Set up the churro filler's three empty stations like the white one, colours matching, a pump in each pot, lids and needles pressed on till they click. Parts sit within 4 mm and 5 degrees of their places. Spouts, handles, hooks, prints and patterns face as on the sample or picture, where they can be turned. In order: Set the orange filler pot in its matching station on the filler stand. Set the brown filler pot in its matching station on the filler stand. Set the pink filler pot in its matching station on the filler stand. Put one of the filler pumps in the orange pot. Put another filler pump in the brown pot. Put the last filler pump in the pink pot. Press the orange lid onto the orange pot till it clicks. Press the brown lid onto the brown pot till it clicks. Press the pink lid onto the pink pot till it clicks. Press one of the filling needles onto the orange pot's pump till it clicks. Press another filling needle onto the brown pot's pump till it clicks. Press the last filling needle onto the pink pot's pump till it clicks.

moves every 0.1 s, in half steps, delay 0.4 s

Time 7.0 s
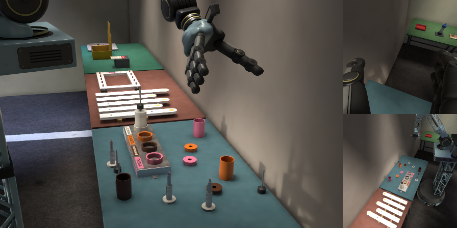C522 R535563482546550426415499447152t500408676i530590678m500590678r470590678e462424559

hold
R500494500
R500482500e500482500
R500466500e502466500
R500452500e500452500
R500444500e491446497
R500446500e491448497
R500454498e498456498
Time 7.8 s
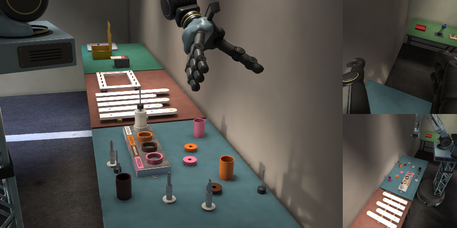C522 R535558482546550426415499447152t500408676i530590678m500590678r470590678e462421559

R500460498e502460502
R500460500e502458502
R500460500e504460501
R500470500e513466504
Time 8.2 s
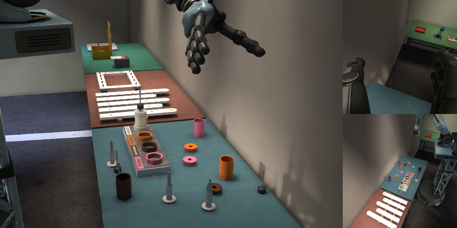C522 R535549482546550427415499447152t500408676i530590678m500590678r470590678e460410558

R500486500e511482504
hold
R500500500
hold
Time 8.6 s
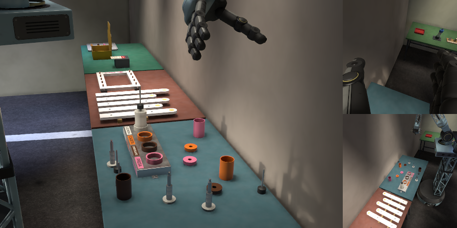C522 R535540482546550426415499447152t500408676i530590678m500590678r470590678e461402558

hold
hold
Ri500506497r500506497
Ri500517492r500517492
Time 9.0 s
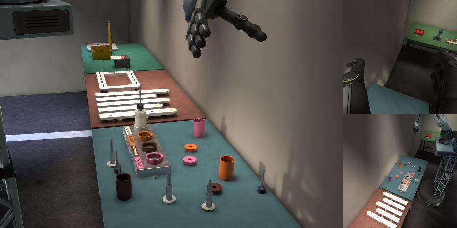C522 R535540482546550426415499447152t500408676i530590678m500590678r470590678e462402559

Ri500522488r500522488
Ri500522487r500522487
Ri500518488r500518488
Ri500514489r500514489
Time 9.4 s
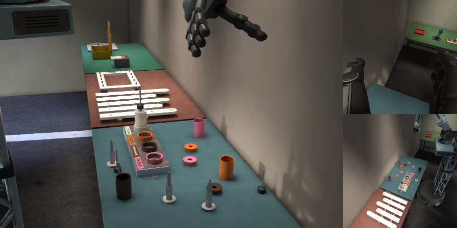C522 R535540482546550426415499447152t500408676i530596676m500590678r470596676e462402559

hold
hold
R500514512500496502500t500502500m500499500
R502530526501492504500t500505500m500495500
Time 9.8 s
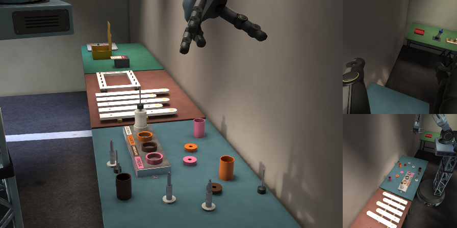C522 R535540482546550426415499447152t500407676i530622659m500590678r470622659e462402559

R503552544503488506500t500508500m500492500
R505566558504482510500t500510500m500490500
R505578566504476512500t500511500m500490500
R505582570504472514500t500509499m500490499
R503586570506470515500t500507499m500490499
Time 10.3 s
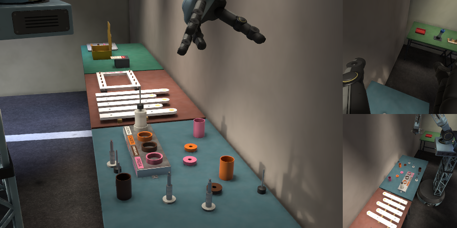C522 R536546487548552429418497442149t500412676i530622659m500585679r470622659e465405561

R505586570507470517500t500506499m500490499
R505586570507468517500t500506500m500489500
R506584572507466517500t500507500m500489500
R506584572509464519500t500508500m500494500
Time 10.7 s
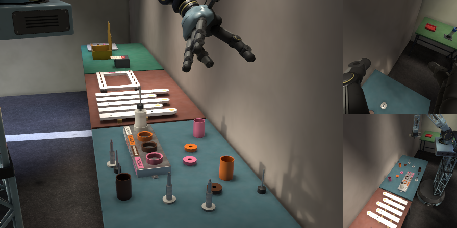C522 R537561499554557438429493430127t500423676i530622659m500573678r470622659e472414567

R505584570509464519500t500509500m500495500
R507584568507464519500t500509500
R507582570507464517500t500499500i500502498m500495500r500502498
R507582572509464517500t500507501i500499500m500482500r500499500
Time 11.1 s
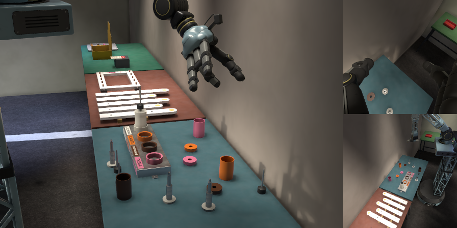C522 R539581516560567456450487414106t500431676i530622659m500560678r470622659e480423569

R507582570509464519500t500499500i500502498m500500501r500502498
R507582568507464519500t500504499m500504500e553546451
R509584569507464519500t500504499i500503497m500508500r500503497e562546421
R509584571509464517500t500503500i500505496m500504500r500505496e567552400
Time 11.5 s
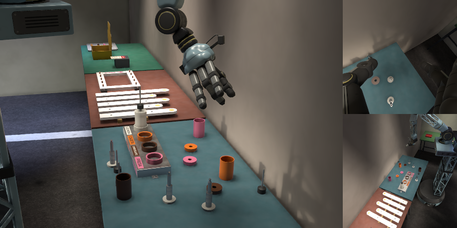C522 R540598531560576473474486404094t500436676i530621660m500553678r470621660e489433567

R511582571509466517500m500502500e564560394
R509582571508468515500i500503497r500503497e560568395
R512582573508470515500i500504496r500504496e555576402
R511584571506470515500i500504496r500504496e549582413
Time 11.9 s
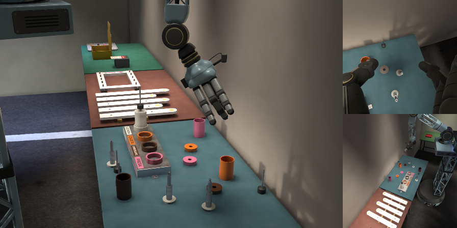C522 R542616546554584490500488401092t500440676i530619662m500556678r470619662e500443556

R511582571506472513500i500503497r500503497e544590420
R509578567506478511500i500503497r500503497e537594429
R508572562505484507500e528586457
R508556547i500503497r500503497e516566489
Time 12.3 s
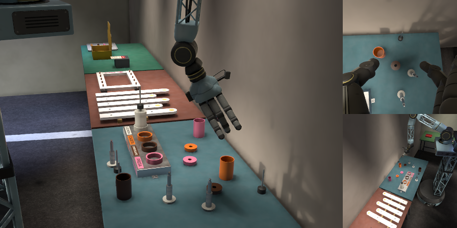C522 R543634561545589504522493403093t500440676i530620661m500557678r470620661e511458539

R506540536i500503497r500503497
R503518518502500500500i500506494r500503497
R499506504r500503497
R502498498
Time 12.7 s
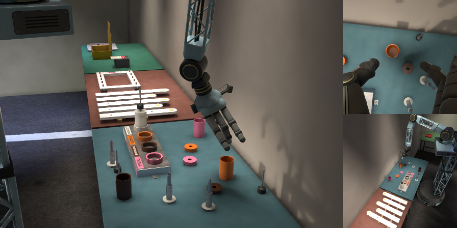C522 R545648573539592510534497406093t500440676i530619662m500557678r470619662e516475533

Rr500505496
R500504502t500501500m500499500r500509492
R504518501t500505500m500495500
R508536501
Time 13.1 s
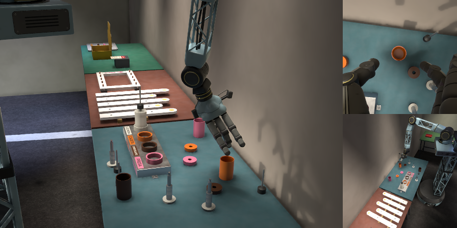C522 R545651576538592511534497406093t500440676i530619662m500557678r470616665e517478534

R512560502m500495500
R515574506m500497500
R513566506t500499500m500499500
R511548504t500505499i500505496m500491499r500503497
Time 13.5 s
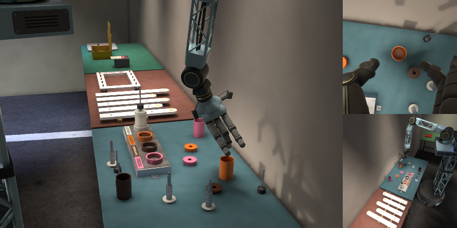C522 R546655576538592511534497406087t500443676i530619662m500554678r470620661e517481534

R506524501500500500500t500501500i500506495m500499500r500505496
Rt500502500m500497500
Rm500503500
R498500500t500501500r500504496
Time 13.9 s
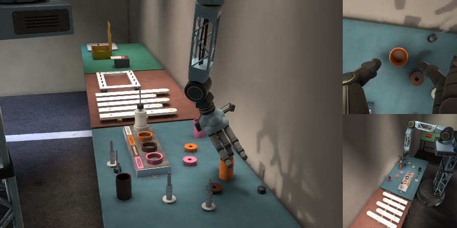C522 R549667577538592511534497406084t500444676i530619662m500551678r470620661e518494536

R500502500t500502500m500498500r500502498
R505512503t500505500m500495500r500502498
R511522506e501526496
R513532508t500505500m500495500e502536498
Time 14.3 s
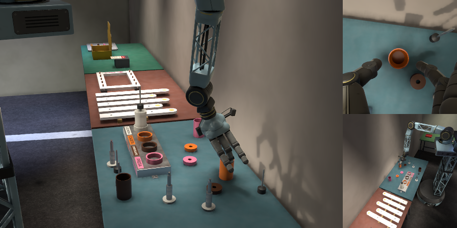C522 R549669577538592511534497406079t500447676i530624657m500549678r470623659e518495536

R513536506t500505500m500495500
R507532505t500505500m500495500
R502524502t500505500m500495500
R500512500t500505500m500495500
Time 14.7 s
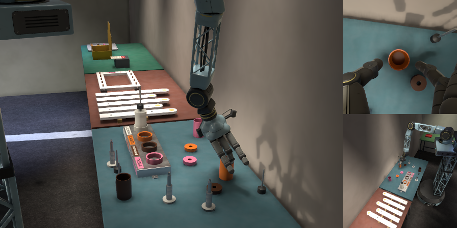C522 R551673578538592511534497406070t500451676i530625657m500545678r470622660e518500536

R500504498t500505500m500495500
Rt500505500m500495500
Rt500505500m500495500
Rt500505500m500495500
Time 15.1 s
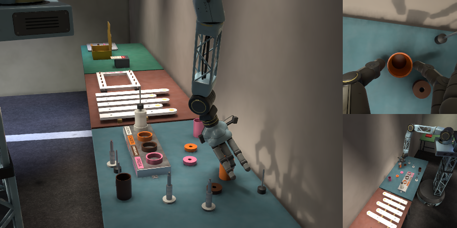C522 R552678579538592511534497406060t500456676i530625657m500539678r470622660e518505537

Rt500503499m500495499
R498498500t500508498i500497503m500487497r500499500
R490488502t500513497i500493506m500480494r500495504
R479474505t500513497i500491508m500479494r500493506
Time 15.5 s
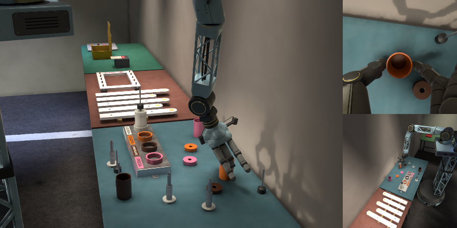C522 R552678579538592511534497406052t500460676i530625657m500535678r470622660e518505537

R459466521502498500500t500515497i500492506m500478494r500494505
R437464536502494500500i500492506r500495503
R421468549500486500500i500493505r500495503
R414470556500478500500t500514497
R412474559500474500500e493484534
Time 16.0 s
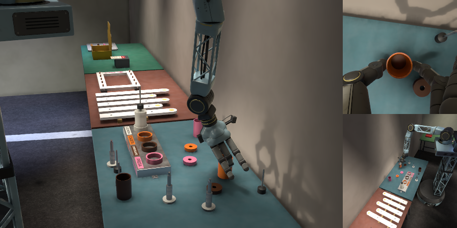C522 R549675580538592512534498406049t500461676i530618663m500534678r470614666e518501537

R410476559500472500500e492486538
R412476559500470500500e490488540
R412476559500468500500e489484544
R410476559500468500500e487484547
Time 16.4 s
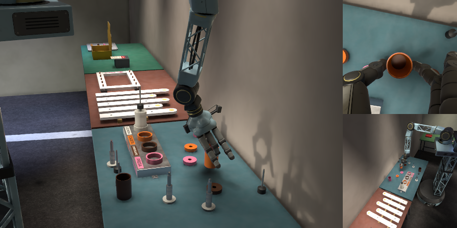C522 R533669590537592516545498411049t500462676i530607671m500534678r470603673e517496543

R413474561500468500500e486482549
R410478559500470500500e482488553
R412476559500470500500e483490547
R410478559500470502500e482488550
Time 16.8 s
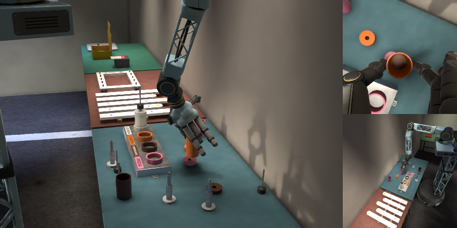C522 R515664602533591523563497422049t500462676i530606672m500534678r470603674e515492553

R412478559500474502500e477492556
R416486556500478500500e475500559
R423496551500482500500e475508557
R443508538e479518546
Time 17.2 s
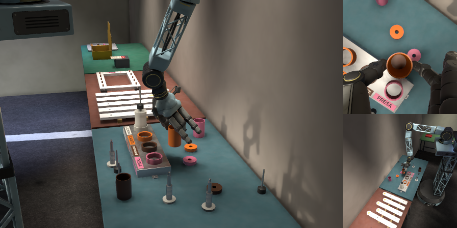C522 R494658616526592530580497440049t500462676i530606672m500534678r470603674e511490563

R463514524502496502500e487518531
R482514511e494514515
Re499506504
R500500500500500500500e502500498
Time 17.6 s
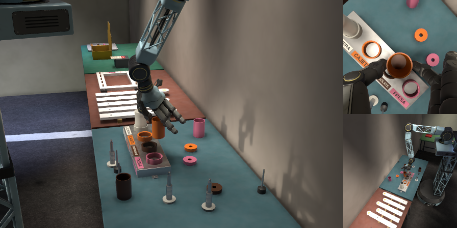C522 R479657627522592533587497450049t500462676i530606672m500534678r470603674e506491575

Re502498498
hold
R498500502
R492500513
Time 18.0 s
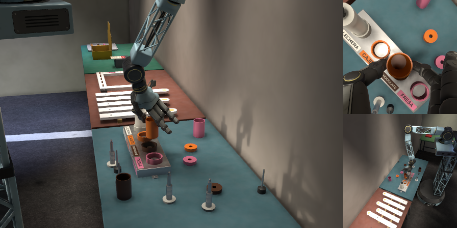C522 R476659628522591534587498451049t500462676i530606672m500534678r470603674e505493577

R484500529e486506525
R475502545e480502538
R468502554e471504549
R465504558e466508554
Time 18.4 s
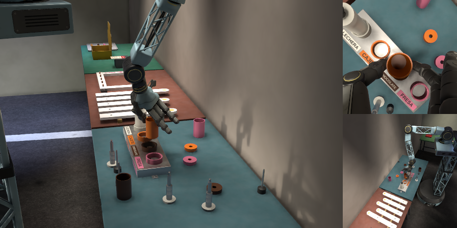C522 R476659629522591534587498451049t500462676i530606672m500534678r470603674e505493578

R466510554e468516550
R476516538e480518538
R487522520e487522520
R495528507e497528509
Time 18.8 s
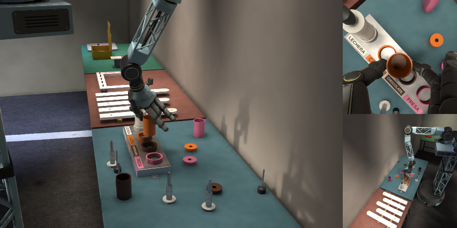C522 R471659638522591534587498451049t500462676i530606672m500534678r470603674e500494587

R498522502500500500500e499522504
R500520500e502520498
R500522498
R500524498
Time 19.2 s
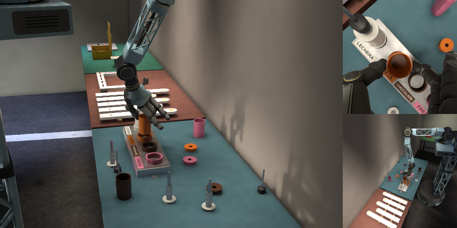C522 R466664645522591534587498451049t500462676i530606672m500534678r470603674e496498593

R500520500
R500512500
hold
hold
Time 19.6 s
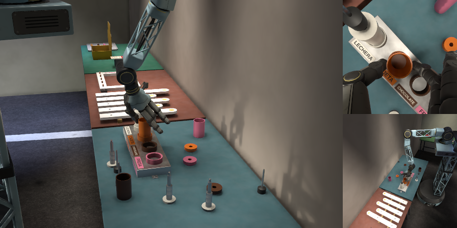C522 R466669645522592534587497451049t500462676i530606672m500534678r470603674e496503593

Rt500507499i500501499m500489498r500503498
R500500498t500501500i500501500m500499500r500501500
Rt500499500i500501500m500501500
R500500498
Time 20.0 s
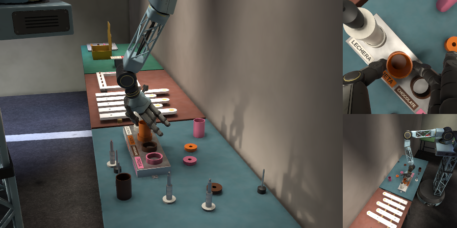C522 R466670645522591534587497451049t500462676i530606672m500534678r470603674e496504593

R500498498t500499500m500501500
R500496498t500499500i500501499m500501500
R499492496t500495500i500505497m500506500r500505497
R497484492t500490500i500507495m500509500r500513491
